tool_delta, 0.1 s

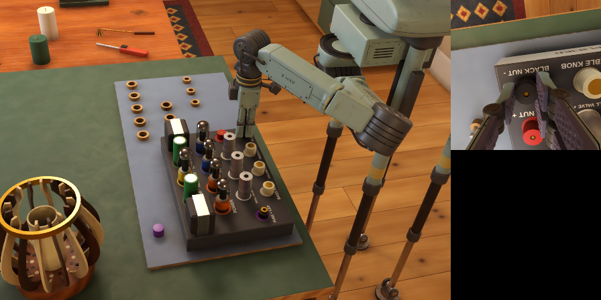R 102 866 1112, 0 100 0, 11 0 -99, 22. Base. Camera 952, 4 65 76, 100 -6 0

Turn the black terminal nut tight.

R501500499500500546490 B500500500
